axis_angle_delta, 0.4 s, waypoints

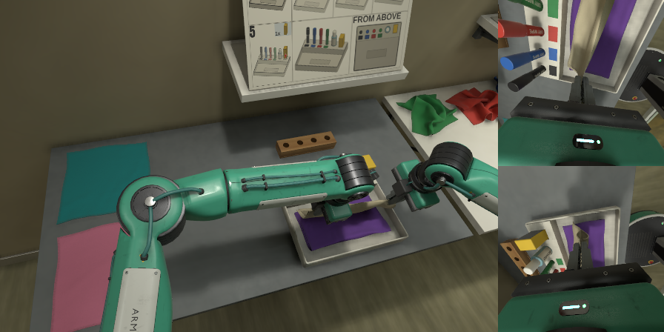R 463 -423 927, 16 0 -99, -99 1 -16, 3. L 486 -216 918, 15 0 -99, -99 1 -15, 3. Base. Camera 217 88 1601, 53 -20 -82, -27 -96 6

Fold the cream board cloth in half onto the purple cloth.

right position: -0.2 0.0 -0.2; rotation: -0.29 0.94 -0.18 0.1; gripper: 0.5
left position: -0.2 0.0 -0.2; gripper: 0.5
base: 0.0 0.0 0.0
